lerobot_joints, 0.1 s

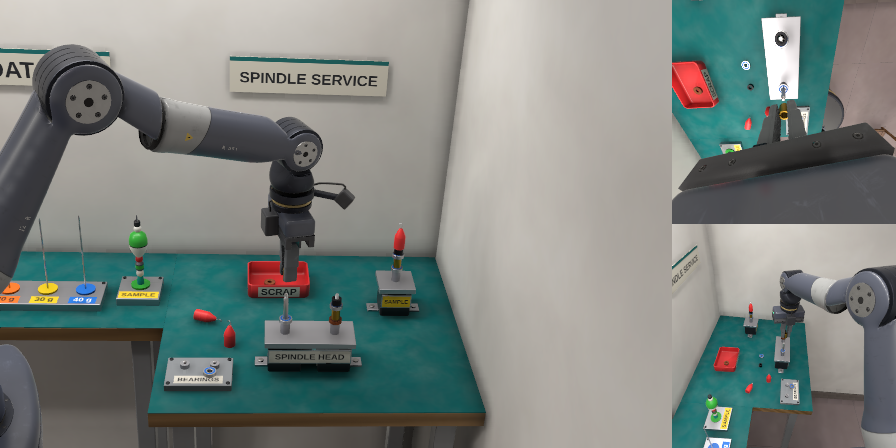R joints -8 41 66 0 73 11, 583 78 186, -1 0 -100, -4 -100 0, 12. Torso joints 490. Base. Camera 186 -1042 921, 34 81 -48, 93 -36 6
{"j1.pos": -8.4, "j2.pos": 41.3, "j3.pos": 65.9, "j4.pos": 0.2, "j5.pos": 73.3, "j6.pos": 10.9, "grip.pos": 11, "t1.pos": 489.6, "forward.pos": 0.0, "left.pos": 0.0, "turn_left.pos": 0.0}

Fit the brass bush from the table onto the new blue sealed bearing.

{"j1.pos": -8.4, "j2.pos": 41.5, "j3.pos": 65.9, "j4.pos": 0.2, "j5.pos": 73.0, "j6.pos": 10.9, "grip.pos": 0, "t1.pos": 489.5, "forward.pos": -0.1, "left.pos": 0.0, "turn_left.pos": 0.0}
